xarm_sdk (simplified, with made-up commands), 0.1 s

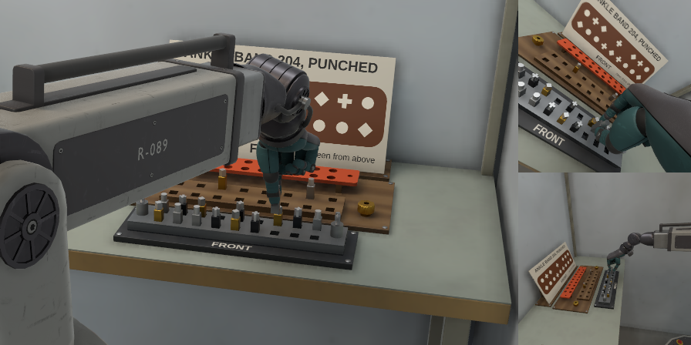R 676 93 81, 4 1 -100, 94 33 4, 0, tips 15 40 121, 16 62 122, 7 32 70, -7 29 65, -17 31 57. Base. Camera -280 -465 604, 78 48 -41, 53 -84 3
arm.set_servo_cartesian([675.5, 93.1, 81.5, 177.8, 0.2, 109.5])
arm.set_gripper_position(0)
arm.move_thumb(15.2, 40.0, 121.4)
arm.move_index(16.4, 62.1, 122.1)
arm.move_middle(6.8, 32.3, 70.3)
arm.move_ring(-7.5, 28.9, 64.5)
arm.move_little(-16.7, 30.8, 56.7)
base.move(0.0, 0.0, 0.0)

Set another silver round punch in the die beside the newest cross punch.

arm.set_servo_cartesian([674.6, 92.3, 61.1, 178.2, 0.3, 109.5])
arm.move_thumb(16.5, 51.5, 116.9)
arm.move_index(17.8, 51.0, 119.2)
arm.move_middle(7.1, 32.0, 70.5)
arm.move_ring(-7.7, 29.3, 63.3)
arm.move_little(-15.9, 30.8, 58.3)
